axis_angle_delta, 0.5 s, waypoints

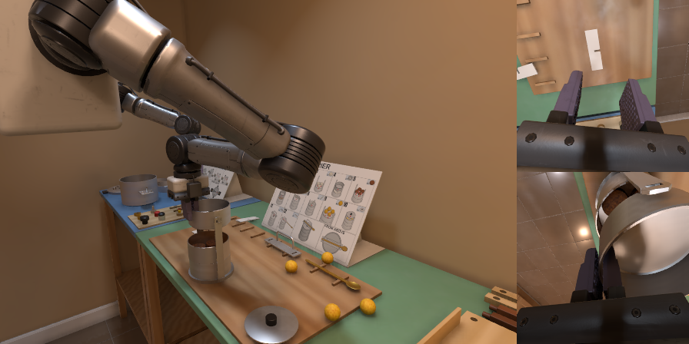R 255 -4 1055, 0 0 -100, 100 0 0, 6. L 380 265 1099, -9 -30 -95, -95 30 0, 46. Base. Camera -31 -741 1331, 55 81 -21, 82 -57 -3

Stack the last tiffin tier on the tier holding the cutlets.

right position: -0.7 0.0 -5.1; rotation: -0.16 -0.99 -0.02 0.4; gripper: 0.0
left position: 0.0 0.0 0.0
base: 0.0 0.0 0.0
